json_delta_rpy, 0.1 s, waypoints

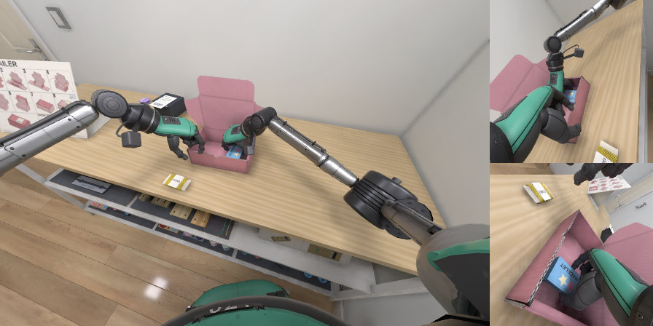R 592 -47 31, 24 -10 -97, 40 91 0, 34, tips 16 12 124, 15 77 125, 6 46 63, -10 43 56, -22 42 51. L 488 89 136, 6 -7 -100, -33 94 -9, 18, tips 15 -24 124, 15 -70 125, 6 -43 75, -10 -40 66, -21 -39 59. Base. Head -8 43. Camera 119 -12 485, 66 -11 -74, -14 -99 1

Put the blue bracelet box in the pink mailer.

{"right": {"position": {"x": 0.2, "y": 0.0, "z": -10.4}, "rotation": {"roll": 0.0, "pitch": 0.5, "yaw": 0.2}, "grip": 0.20, "thumb": {"thumb_x": 0.1, "thumb_y": 12.0, "thumb_z": -1.9}, "index": {"index_x": 1.0, "index_y": -11.2, "index_z": -1.7}, "middle": {"middle_x": 0.0, "middle_y": -1.0, "middle_z": 0.8}, "ring": {"ring_x": -0.4, "ring_y": -0.5, "ring_z": -0.2}, "little": {"little_x": 0.9, "little_y": -0.9, "little_z": -0.2}}, "left": {"position": {"x": -0.1, "y": -0.1, "z": 0.2}, "thumb": {"thumb_x": 0.1, "thumb_y": 0.8, "thumb_z": 0.0}, "index": {"index_x": -0.1, "index_y": 0.2, "index_z": -0.2}, "middle": {"middle_x": -0.1, "middle_y": 0.1, "middle_z": -0.2}, "ring": {"ring_x": -0.1, "ring_y": 0.0, "ring_z": -0.4}, "little": {"little_x": -0.6, "little_y": 0.0, "little_z": 0.4}}, "base": {"forward": 0.0, "left": -0.1, "turn_left": 0.0}, "head": {"pan": 0.1, "tilt": 0.0}}
